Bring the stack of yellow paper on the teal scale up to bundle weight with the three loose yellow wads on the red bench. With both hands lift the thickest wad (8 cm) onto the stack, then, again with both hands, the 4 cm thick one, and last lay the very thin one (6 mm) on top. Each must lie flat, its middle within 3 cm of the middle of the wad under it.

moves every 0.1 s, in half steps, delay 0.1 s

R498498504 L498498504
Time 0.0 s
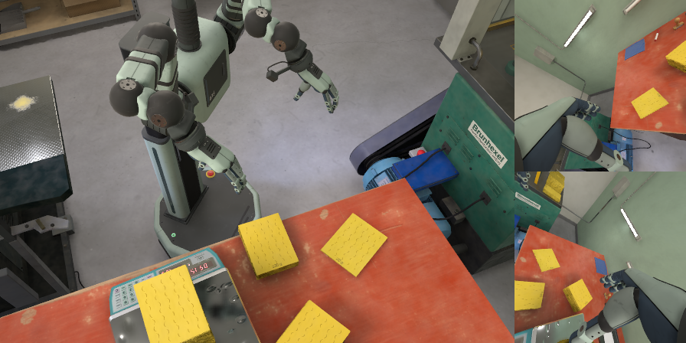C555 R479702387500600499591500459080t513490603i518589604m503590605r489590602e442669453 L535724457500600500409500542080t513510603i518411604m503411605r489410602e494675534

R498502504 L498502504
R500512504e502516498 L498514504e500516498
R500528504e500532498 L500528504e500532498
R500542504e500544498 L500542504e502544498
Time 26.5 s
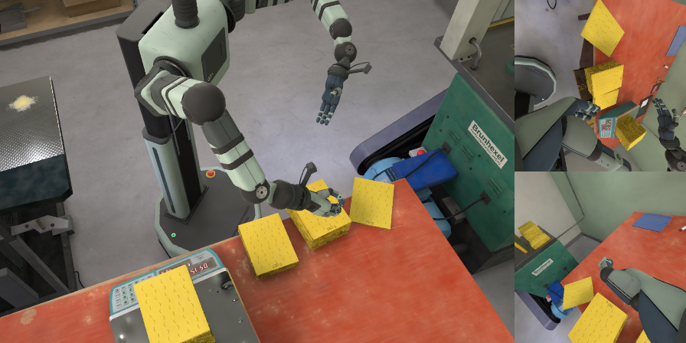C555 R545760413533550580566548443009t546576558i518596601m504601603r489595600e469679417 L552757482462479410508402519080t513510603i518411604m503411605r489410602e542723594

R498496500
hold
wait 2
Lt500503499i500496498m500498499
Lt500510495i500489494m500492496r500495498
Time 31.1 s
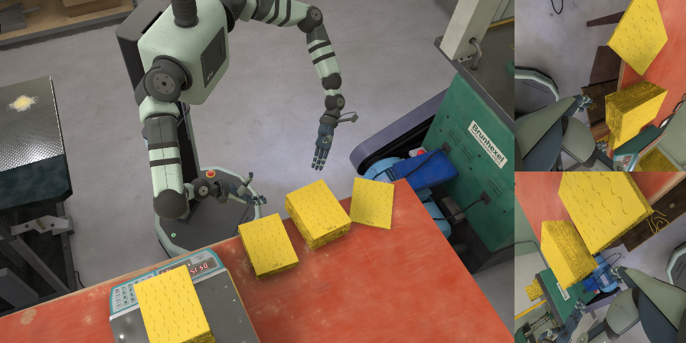C555 R503815450592476532528595488080t513469588i518610590m504610591r490611587e441755401 L552813476464485408504401515080t513531589i518390590m503389591r489389588e542749575

R526540503517534511500e506548530 L499550480
R532536498515534511500 L499546476500498502500
R538534496516536509500 L500542472498498502500
R540530496514534509500 L500536470496496502500
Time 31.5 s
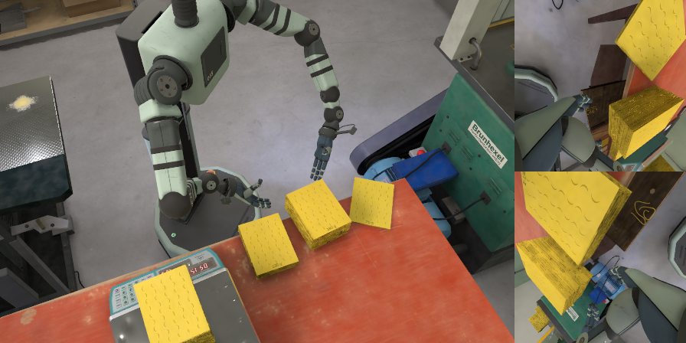C555 R510823449598481505519598494080t513469588i518610590m504610591r490611587e444765408 L552823471466484408506401515080t513531589i518390590m503389591r489389588e539757565

R538524496512528509500 L498528472496496502500
R528516496508520506500 L497520478
R518510497504514504500 L499510486498498500500
R508504498 L498504494
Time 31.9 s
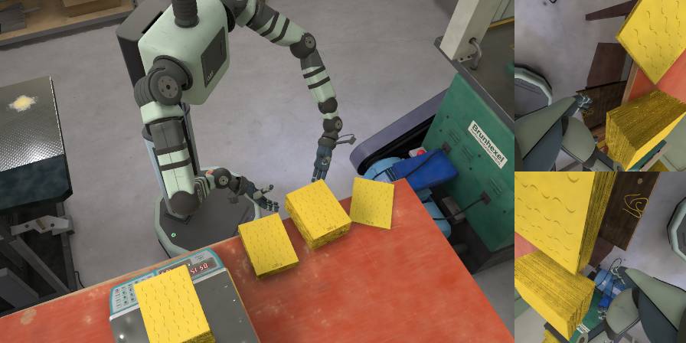C555 R516828447598486488514599498080t513469588i518610590m504610591r490611587e448768412 L552828466467481407506402518080t513531589i518390590m503389591r489389588e536762559

L498500500
hold
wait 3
R500498502 L500498504
hold
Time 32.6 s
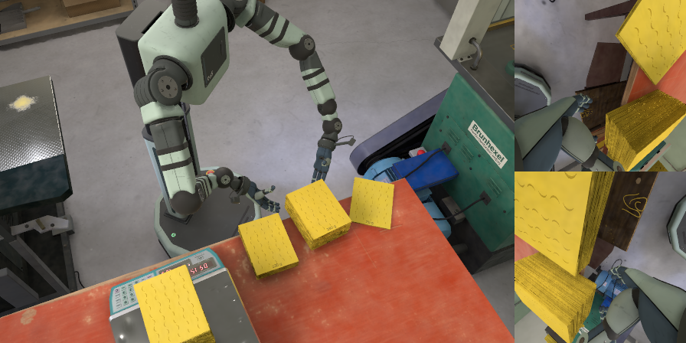C555 R517828447598486487513599498080t513469588i518610590m504610591r490611587e448768412 L552828466468481407506402518080t513531589i518390590m503389591r489389588e536762559

R500500504
hold
hold
R502498498t500500501i500498501r500499501 L498496496t500499501i500501501m500501501
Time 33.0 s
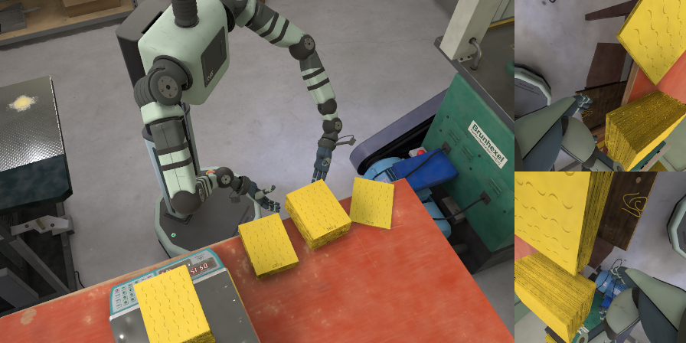C555 R517828448598486487514599498080t513469588i518610590m504610591r490611587e449768412 L552828466468481407506402518080t513531589i518390590m503389591r489389588e536762559

R506498496t499504504i500495504m500496503r500496504 L498496492t500496504i500504504m500505504r500504503
R513496491t500504505i500495504m500495504r500495504 L499494482i500505504m500506504r500505504
R519496487t500504504i500496504m500495504r500495504 L497494474t500496504i500505504m500505504r500505504
R523496485i500497502 L496492468r500503503
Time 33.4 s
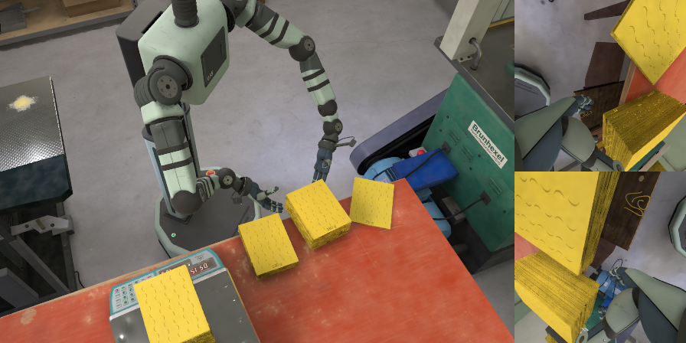C555 R520827446598486487514599498080t513473593i517605594m504606595r490606591e450767411 L552827462468481407506402518080t513528593i518395594m503395595r489394591e536762556

R525496485t500502501 L496492468
R523494487t500500499i500498501r500499501 L496492468t500500499i500502501m500501500
R521494487t500506503i500494503m500497501 L496492472t500495503i500505503m500503501
R517496491t500501501i501500500m500500501 L497494480t500499501i501500500m500500499
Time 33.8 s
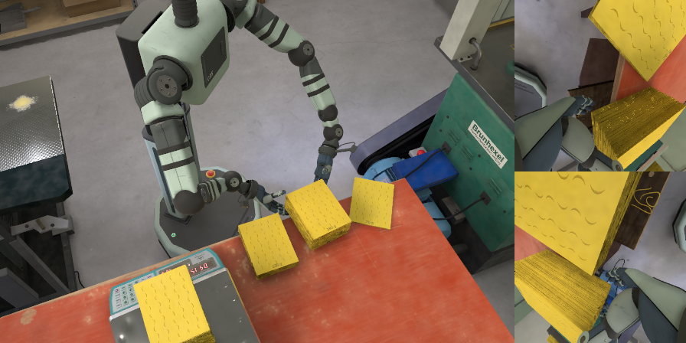C555 R525827443598486487514599498080t513475594i517602596m504604596r490605593e451764409 L551826455468481407507402518080t513526594i517398596m503397597r489395593e535762550

R510498497t500503502i500499501m500499501 L499496488t500498501i500502501m500501500
R504498500t500509504i500495502m500496501 L498496496t500502499i500497498m500498499
Rt500498499i500501500m499500500 Li500498499m500499500
Ri500503498m500502499 L498498502
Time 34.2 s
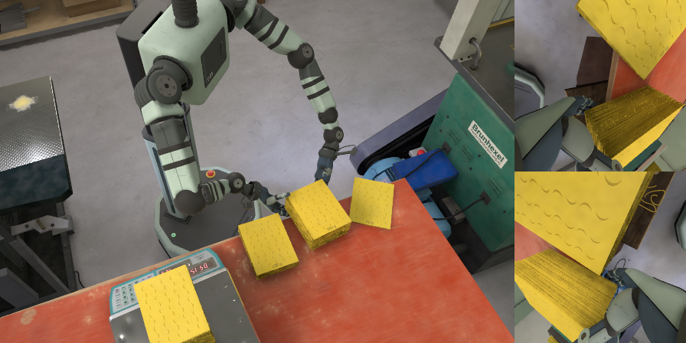C555 R526827442598486487513599498080t513481597i518599597m504601597r490604593e452764409 L551826453468481407506402518080t513525595i518397595m503396596r489395593e534762548

Rm500503499
Ri500499501m500499502r500498501 Lt500499500i500502501m500501501r500502502
Rt500502502i500497503m500495504r500495504 Lt500495503i500506504m500505503r500506504
Rt500504503 Lm500505504r500506504
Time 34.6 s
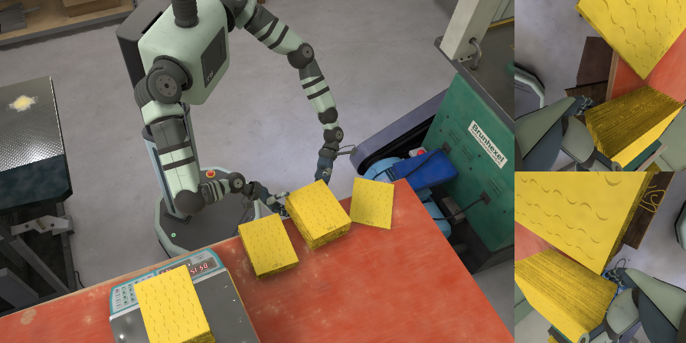C555 R526827442598486487513599498080t513475595i518601597m503602598r490603594e452764409 L551826453468481407506402518080t513524595i518398596m503397597r489397595e534762548

Rt500504503i500495504m500494504r500495503 Lt500497502i500505503m500505503r500506504
Rt500503502i500493504m500494503r500494504 Lt500498501i500505503m500505503r500506503
Rt500503501i500492504m500494503r500494503 Li500505503m500505503r500506503
Rt500503501i500492504m500494503r500495503 Lt500498502m500504503r500506503
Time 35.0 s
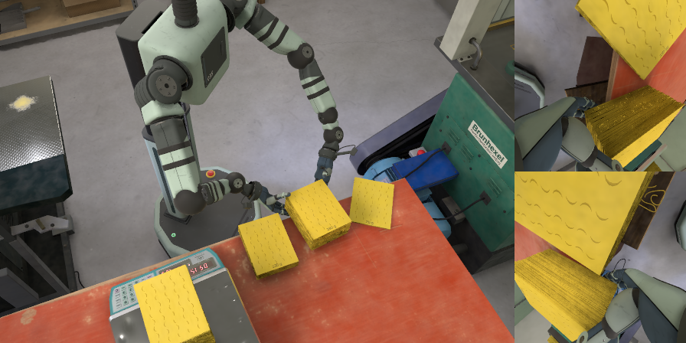C555 R526827442598486487513599498080t513480598i518594601m504595603r490596599e452764409 L551826453468481407506402518080t513520598i518405601m503404601r490405599e534762548

Rt500503502m500495503r500494503 Lt500497502i500504503m500504503
Rt500503502i500495502m500495502 Lt500496502i500504503m500505503r500504502
Rt500503502i500500499m500495501r500495501 Lt500496502i500506503m500506502r500504501
Rt500505502i500501499m500495500r500495500 Lt500496502i500501500m500506501r500504501
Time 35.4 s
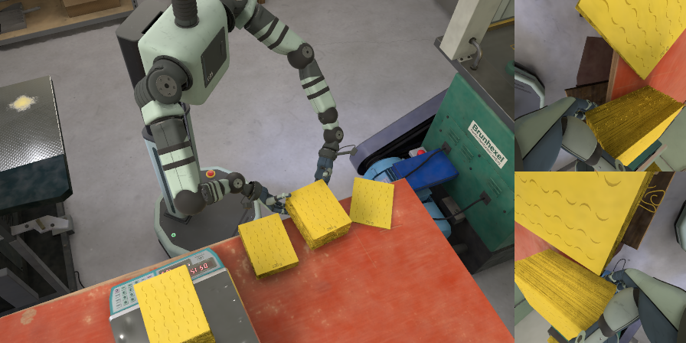C555 R526827442598486487513599498080t513484601i518589604m504588605r490590602e452764409 L551826453468481407506402518080t513516600i518409603m503410605r490410602e534762548

Rt500506503i500503499m500495500r500495500 Lt500495503m500505500r500505500
Ri500503499m500495500r500494500 Lt500495502m500505500r500505500
Rt500504502m500495500r500494500 Lt500495502i500499499m500505500r500505500
Rt500505501i500497501m500499500r500499500 Lt500495501m500501500r500501500
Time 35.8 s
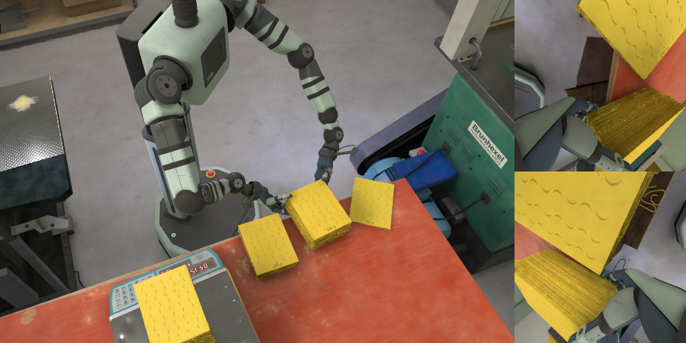C555 R526827442598486487514599498080t513487602i518593602m504584605r490583602e452764409 L552826454468481407506402518080t513511603i518410604m503415605r490416602e534762548

Rt500515503i500492502m500497500 Lt500495501i500503501m500501500r500501500
Rt500524504i500487503m500495500 Lt500487503i500508503m500504501r500503501
Rt500525505i500489503m500493501r500497501 Lt500479503i500513503m500508500r500505501
Rt499525504i500488504m500486500r500494501 Lt500479503i499512503m500509501r500505501
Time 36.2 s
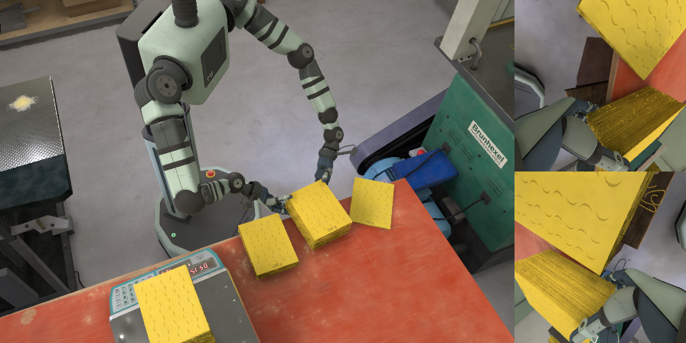C555 R526827442598486487514599498077t513495605i518586604m504585605r490584602e452764409 L552826454468481407506402518078t513506604i518415606m504416605r490416602e534762548

Rt499521502i499485504m500484500r500493501 Lt500476503i499513502m500513500r500505501
Li499513502m500513500r500505501
Ri499486502r500495500 Lr500505500
R500496502500500498500t498518501m500490499r500496500 Li500510501
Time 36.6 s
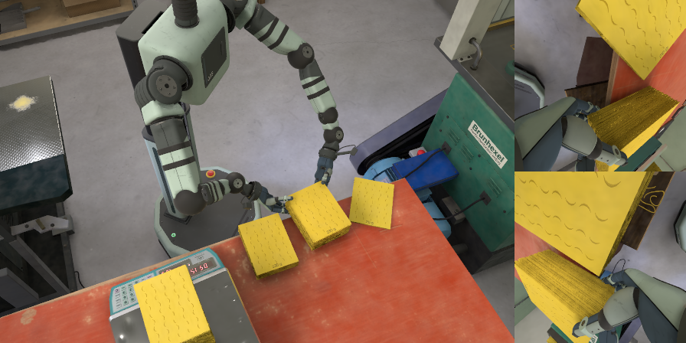C555 R526827442598487487513599498067t514500606i517580607m503578606r490578603e452763409 L552826453468481407506402518067t513500606i517420607m504420606r490420603e534762548

Rr500496500 Lr500504500
R500496502r500495500 L498496502
R500488502 L498488502t499483501r500505500
R500478502 L498478502
R500464502 L498464502
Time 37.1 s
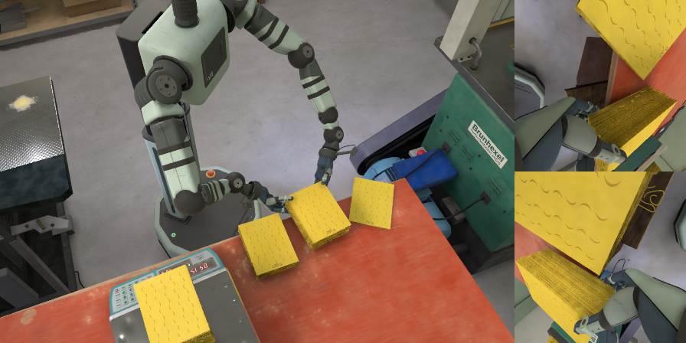C555 R526826442598487487513599498064t514502606i517579607m503578606r490577602e452762408 L552825453468481407506402517066t513499606i518421607m504421606r490422603e535761550

R500454502 L498454502
R500458502 L498458502
R500470502t497514501i501492501r500495500 L496470502
R500484502 L496484502
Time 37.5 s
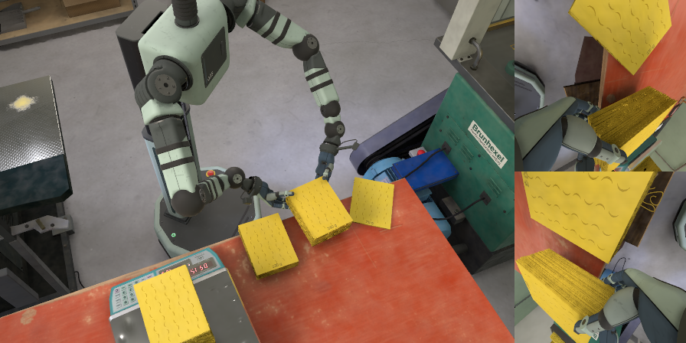C555 R526818442598487487513599498063t514502606i517579607m503578606r490577602e451759405 L552817453468482407506402517065t513499606i518421607m504421606r490422602e539756554

hold
hold
R496488498 L494488498
R492476492t496515501 L488476491498500500500
